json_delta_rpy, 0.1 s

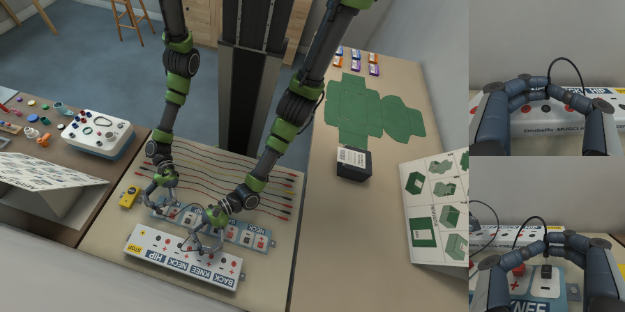R 509 -161 76, 100 8 -2, 9 -99 7, 2, tips 0 -11 128, 12 8 130, -12 8 130. L 592 39 87, 100 -9 -2, -9 -100 -2, 0, tips 0 9 127, 12 -8 130, -12 -8 130. Base. Camera 664 124 810, -52 -10 -85, -28 96 6

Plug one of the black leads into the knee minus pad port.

{"right": {"grip": 0.00}}
